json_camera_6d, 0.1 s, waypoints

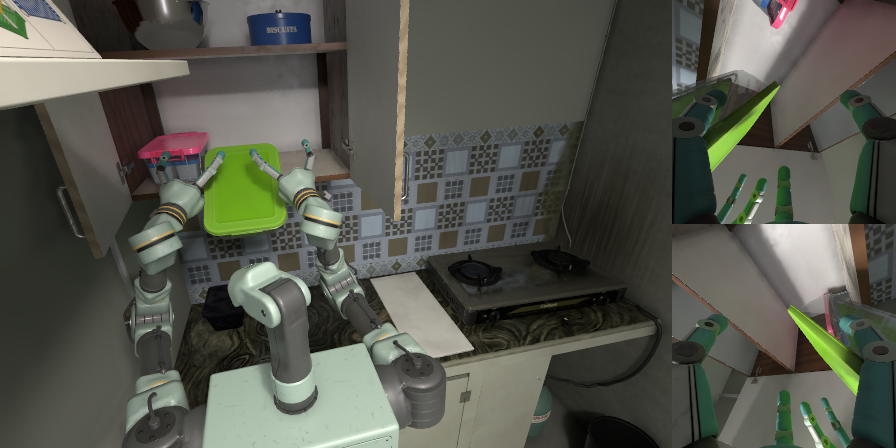R -138 -156 871, -45 -65 61, -81 58 1, 135, tips 0 -76 147, 65 38 147, -65 38 147. L -333 -132 840, 7 -71 70, -89 -36 -28, 137, tips 0 76 147, 67 -38 146, -66 -38 147. Base. Camera 1864, -4 -90 -43
{"right": {"position": [-0.138, -0.156, 0.871], "rotation": [0.362, 0.492, 0.792, -0.814, 0.581, 0.011], "gripper": 0.135, "thumb": [0.000, -0.076, 0.147], "index": [0.065, 0.038, 0.147], "middle": [-0.065, 0.038, 0.147]}, "left": {"position": [-0.333, -0.132, 0.840], "rotation": [-0.453, 0.598, 0.661, -0.888, -0.363, -0.280], "gripper": 0.137, "thumb": [0.000, 0.076, 0.147], "index": [0.067, -0.038, 0.146], "middle": [-0.066, -0.038, 0.147]}, "base": [0.000, 0.000, 0.000]}

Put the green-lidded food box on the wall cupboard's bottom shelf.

{"right": {"position": [-0.146, -0.189, 0.879], "rotation": [0.350, 0.543, 0.763, -0.814, 0.580, -0.039], "gripper": 0.136, "thumb": [0.000, -0.076, 0.147], "index": [0.059, 0.047, 0.148], "middle": [-0.066, 0.038, 0.146]}, "left": {"position": [-0.334, -0.165, 0.849], "rotation": [-0.419, 0.647, 0.637, -0.904, -0.362, -0.228], "gripper": 0.136, "thumb": [0.000, 0.075, 0.146], "index": [0.060, -0.047, 0.146], "middle": [-0.066, -0.038, 0.147]}, "base": [0.000, 0.000, 0.000]}
